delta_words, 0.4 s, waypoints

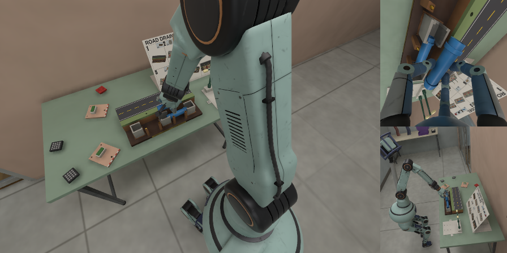R -104 564 507, -22 86 47, -40 -52 75, 26, tips 0 -26 147, 14 12 144, -14 13 144. Base. Camera 704, 0 84 55, 100 0 0

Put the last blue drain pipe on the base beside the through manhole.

R left 90 down 14 near 56 tipaway 3 ccw 3 tipleft 3 close 15t500513494i494492496m507491496 B500500500
